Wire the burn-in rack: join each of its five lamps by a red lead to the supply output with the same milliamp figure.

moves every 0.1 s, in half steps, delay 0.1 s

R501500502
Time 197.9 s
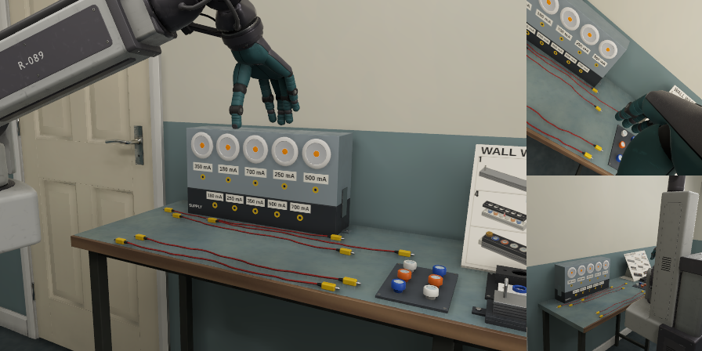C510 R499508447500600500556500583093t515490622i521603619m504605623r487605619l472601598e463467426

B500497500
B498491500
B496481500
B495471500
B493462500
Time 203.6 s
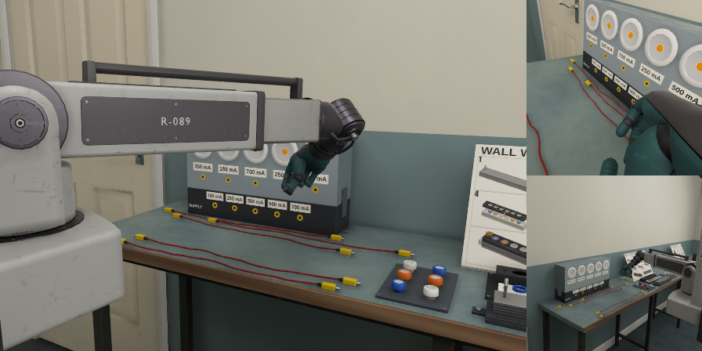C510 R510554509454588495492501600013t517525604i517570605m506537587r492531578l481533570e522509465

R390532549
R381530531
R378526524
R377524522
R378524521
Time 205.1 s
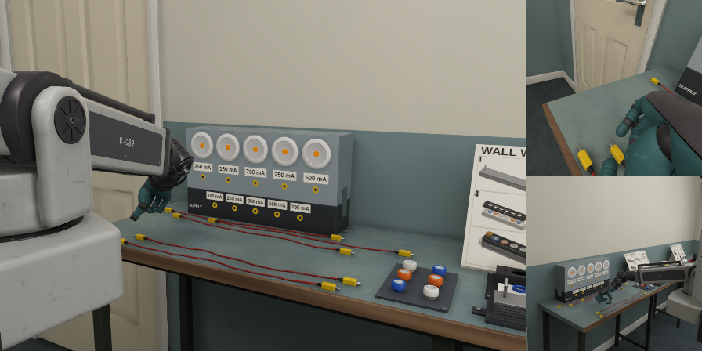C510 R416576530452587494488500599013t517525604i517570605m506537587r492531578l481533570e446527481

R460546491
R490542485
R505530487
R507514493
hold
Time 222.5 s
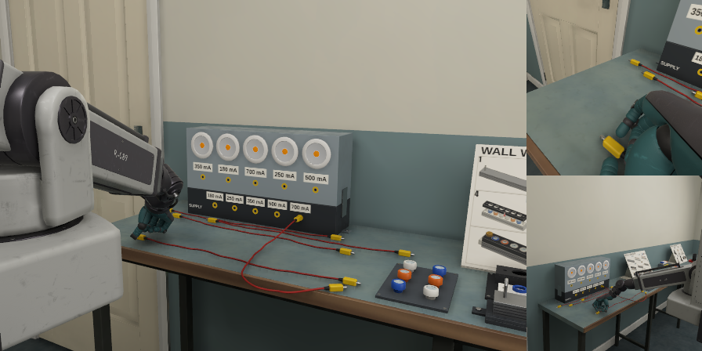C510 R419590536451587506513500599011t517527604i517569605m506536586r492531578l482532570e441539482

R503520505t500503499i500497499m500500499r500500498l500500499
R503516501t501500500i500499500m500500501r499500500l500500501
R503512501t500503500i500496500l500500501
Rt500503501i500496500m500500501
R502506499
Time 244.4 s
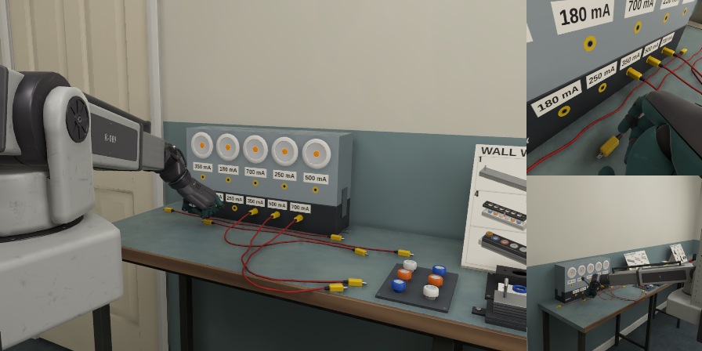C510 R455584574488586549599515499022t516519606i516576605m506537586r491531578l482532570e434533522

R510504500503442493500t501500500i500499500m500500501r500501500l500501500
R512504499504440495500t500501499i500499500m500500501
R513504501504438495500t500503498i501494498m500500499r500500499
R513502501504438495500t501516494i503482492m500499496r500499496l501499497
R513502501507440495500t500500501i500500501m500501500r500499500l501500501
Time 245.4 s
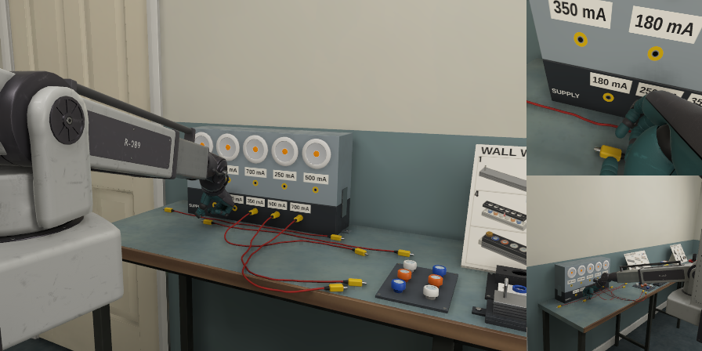C510 R459586573458587524553503584011t517527604i518569605m506537587r492531578l482532570e462537512

R506514501504472499500
R503512501503480501500
hold
hold
hold
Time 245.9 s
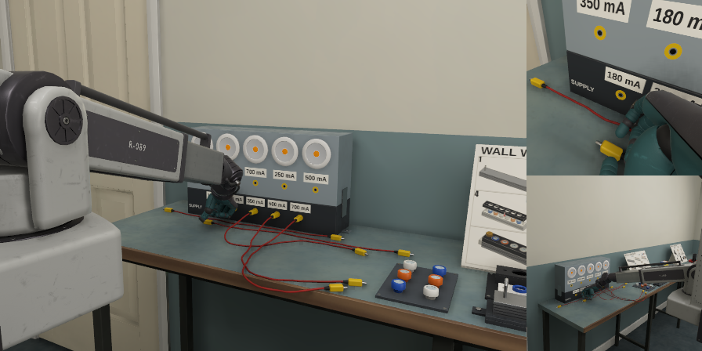C510 R459589573453587516533500594011t517527604i518569606m506537587r492531578l482532570e469540515

hold
R501508504i500499500
R500516510t500503499i500497499m500499499r500500499l501500500
R500520510t500502500i500498500m500499500
R502520503t500501499i500498499
R502516499t501504499i501495498m500500498r500499497l500500499
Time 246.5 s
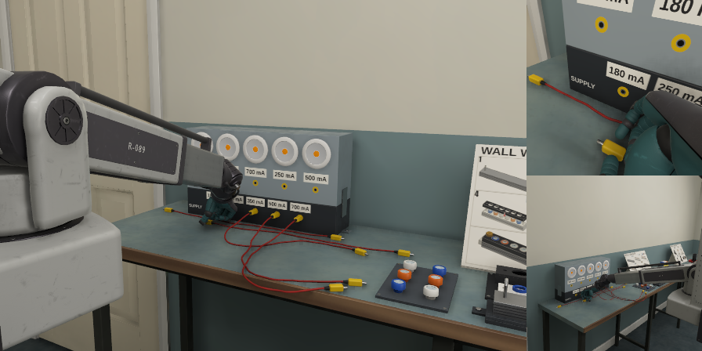C510 R459592575453587516534500594008t517529604i518567605m506536586r492531578l482532570e469542516

R502512499t500502500i500497499m500501500r499500500l500500501
R502508499t500503501i501496500
Rt500503501i501496500r500500501
hold
R503504501t499503500i500496499
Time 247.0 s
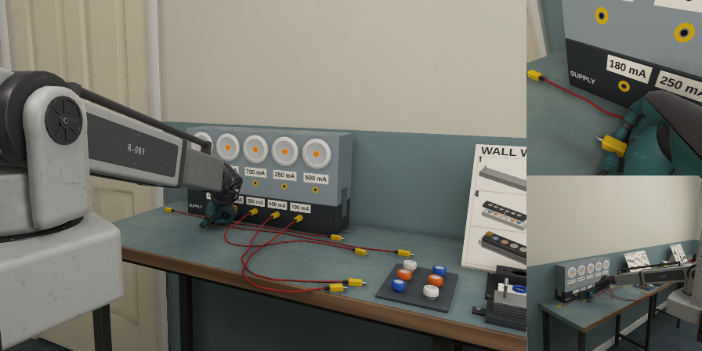C510 R459594575453587516534500594002t518532604i519561604m506537586r491531579l482532571e469545516

Rt499503500i500496499
Rt499501500i499500500
Rt500504498i501496498m500499499r500500498l501500499
Rt500509496i502491495m500498496r500499496l501499497
R503498501500502500500t500511494i502489493l502499496
R502478499500510500500t500511495i502489494m500498496r500499496l502499496
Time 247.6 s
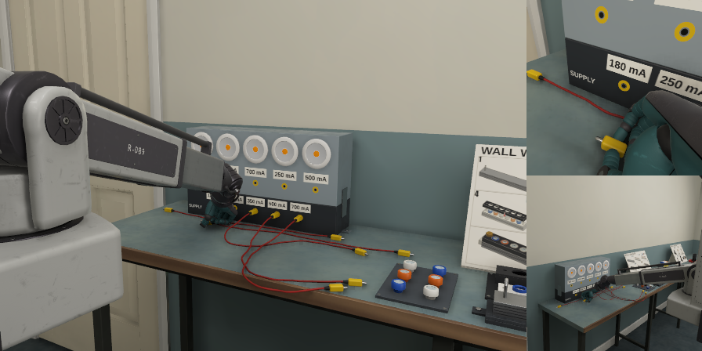C510 R459594575453587516534500594000t519535603i519558603m506536585r492531577l482531569e469545516

R502458496500520500500t500509495i502491495m500498496r500499496l502500496
R505454489500534500500t500506497i501494497m500498496r500499496l501499496
R508462487500548500500t500505497m500499496r500499496l501499496
R510474486500558500500m500499496r500499496l501499496
R511484485500564500500t500506496i501492496m500499496r500499496l501500497
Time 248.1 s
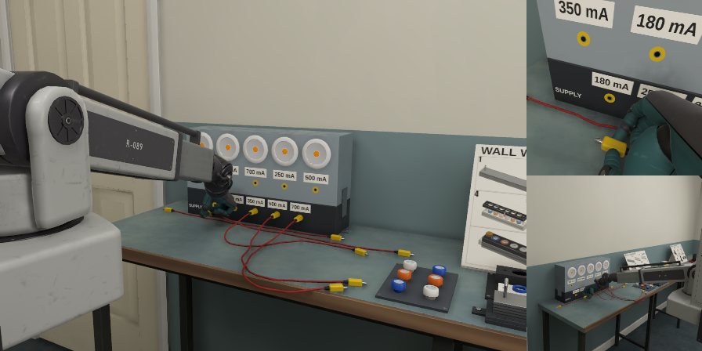C510 R460586574459587527555501584000t518536604i519558604m506533579r492529572l484530563e462537512

R511490485499566498500t501507496i502491495m500499496r500499496
R514492488499566498500t501508495i502490494m500499496r500499496l500501499
R516494491499568498500t501509494i502489493m500500496r500500496l500501499
R520498494500568500500t501510494i502488493l500501499
R522502497499568498500m500501498r500500497l500501499
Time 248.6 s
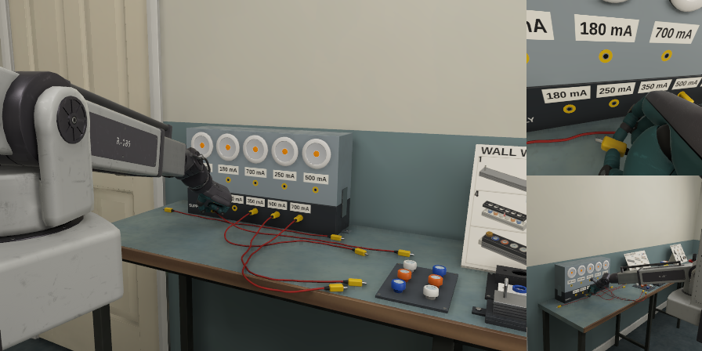C510 R463583571480587545592501540000t518536604i519558604m507532573r492528567l483530558e446535510

R523506501499566498500m500501498r500500497
R525508507499564498500i498489493
R525508512499558498500
R524508520499552498500
R523508526497544499500t503511493r500501498
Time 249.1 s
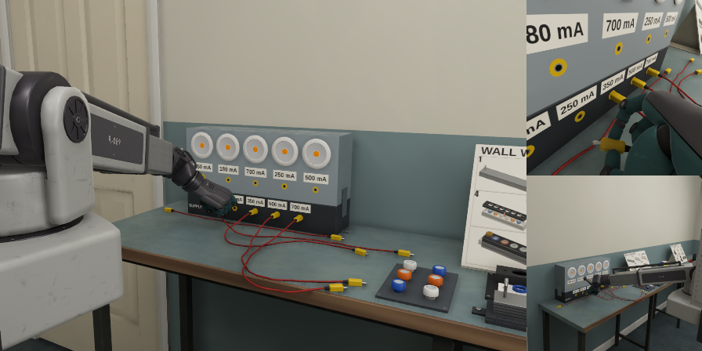C510 R470584572507587549599501485000t517536605i524557604m507533570r492528565l483531557e438536524

R520508530498536501500
R517508527500526500500t503507495i497492495
R511504516500516500500t502504496i496495497l501500500
R506502505
hold
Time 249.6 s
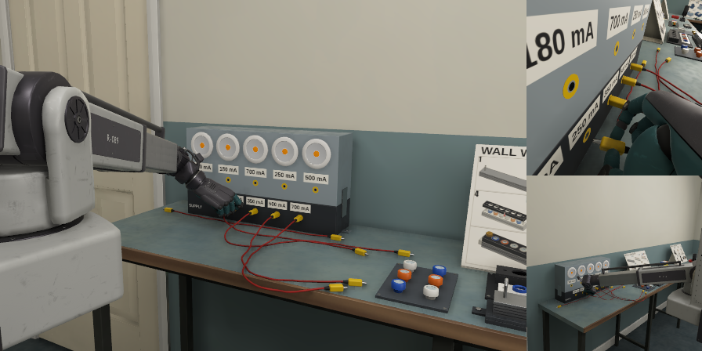C510 R474586578521587545590500457000t518536605i521558604m507533570r492529564l483531557e437538540

R502500499
hold
R502498503
R503498508
R504498509500502500500
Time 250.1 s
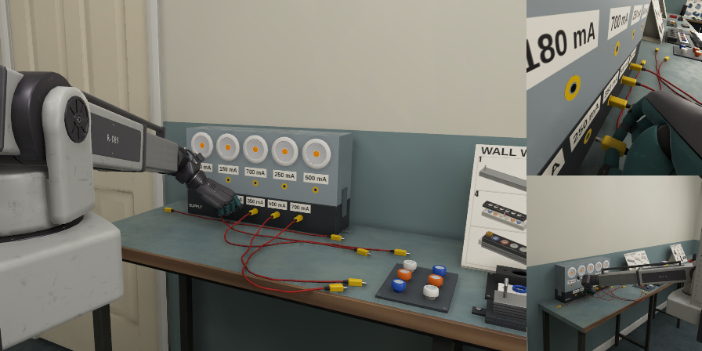C510 R474586578521587544590500457000t519536604i519559604m507533570r493529564l483531556e437538541

R504500509
R506500508
R506500508
hold
R505498504t500504498l500500501
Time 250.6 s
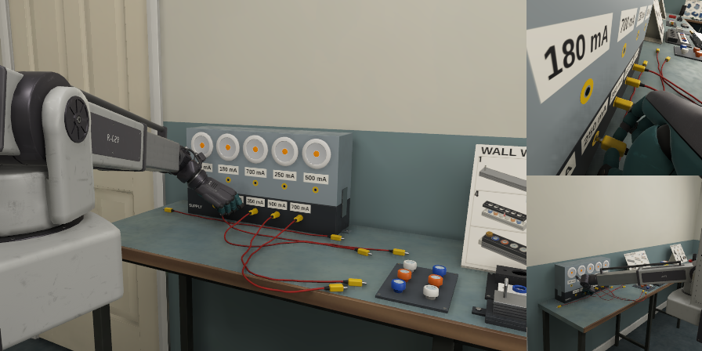C510 R475586581522587544590500456000t519536604i519559604m507533570r493529564l483531556e438538543

Rt500505497i501492495
Rt501506496i502491494
Rt501508496i502490494
Rt501509495i502489494
Rt501511494i502488493
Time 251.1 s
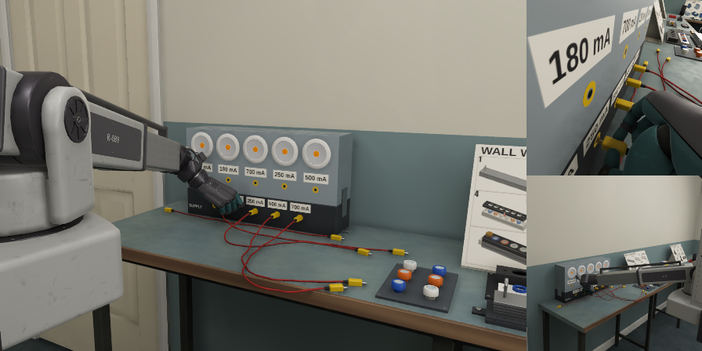C510 R476586581522587544590500456000t518536604i519558604m507533570r493529564l483531556e438538543

R503500505t503518488i505482486m500500501r499500500l501500502
R506500508502502499500t504525481i506476479
R506502513503504498500t504526481i504476479r499500499l501500501
R507502514503506498500t504526480
R509502516503504498500m500500499r500500498
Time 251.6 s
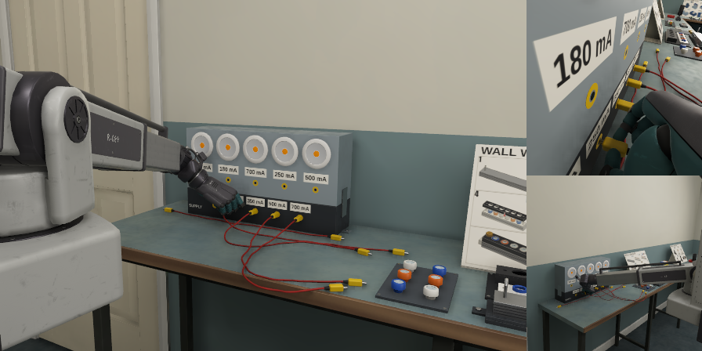C510 R476585582523586545589500454000t517536604i519558603m507533571r492529565l483531557e438538545

R510502518504504499500
hold
R507502510
R505500507
R500500500
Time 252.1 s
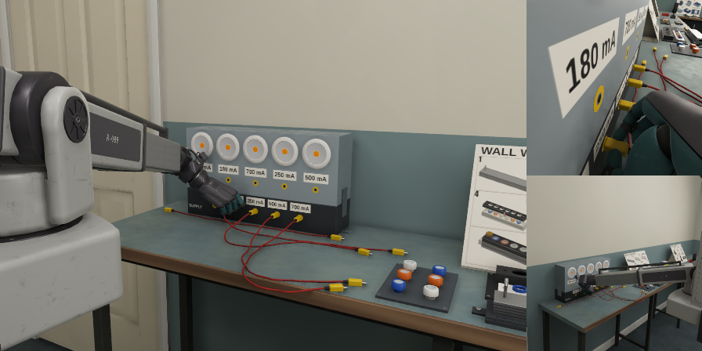C510 R477585583525585547587501451000t516537604i519558603m507533570r492529564l483531557e438539546

R501500497
R501500497
R501500497t505524482i506477481l501500500
Rt504520485i505480485m500499499r500499497l500500498
Rt503516489i504484489m500499498
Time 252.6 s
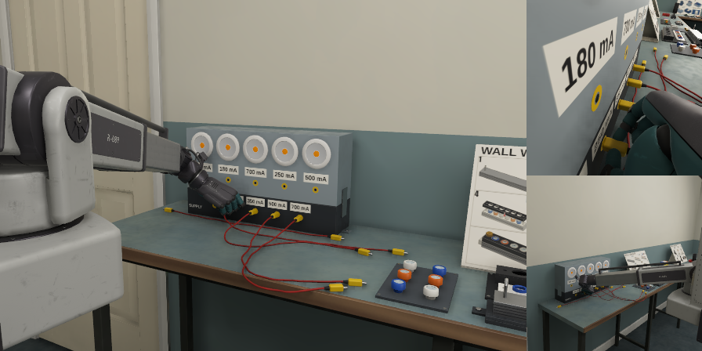C510 R477586583525585547587501452000t517537604i519558604m507533570r492529564l483531557e438539545

Rm500499499
Rt503515490i504484489
Rt502512493i503488492m500500503r499501502l501500502
R501498502t501503497i501498498m500502510r499501509l501500505
Rt500493499i499508501m500501512l500501514
Rt500491501i499510502m500502510r499502512
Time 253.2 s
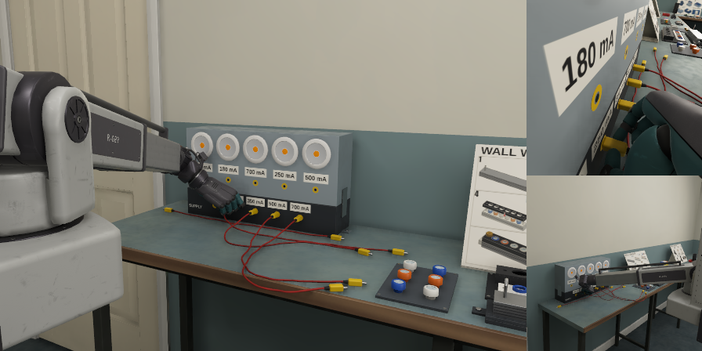C510 R476585583525585546588501452000t517536604i519560604m507532575r492529567l483531558e438539546

R501498497t500489502i498510501
R501496494t500495501i499505501m500501503r500502504l500502505
R498486489t500498499m500501503r500501502l500501502
R493474483m499501503l500501502
R478470486500498500500t500497500i500503500
